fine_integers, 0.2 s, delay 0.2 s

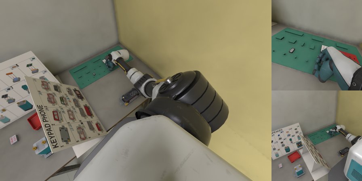R 590 -364 4, 10 41 -91, 96 -26 -1, 0, tips 18 35 106, 19 56 108, 6 43 69, -10 41 61, -22 40 55. Base. Head -50 60. Camera 35 -56 684, 32 -38 -87, -76 -64 0
59022,-36437,403,-22522,-17190,-4897,0,1753,3516,10585,1860,5560,10791,625,4337,6863,-1027,4084,6067,-2167,3999,5507,0,0,0,-8710,10464

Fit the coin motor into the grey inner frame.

59082,-36182,799,-22523,-17194,-4919,46,1759,3669,10448,1868,5344,10684,617,4337,6853,-1045,4106,6047,-2135,3998,5508,2,1,-5,-8709,10450
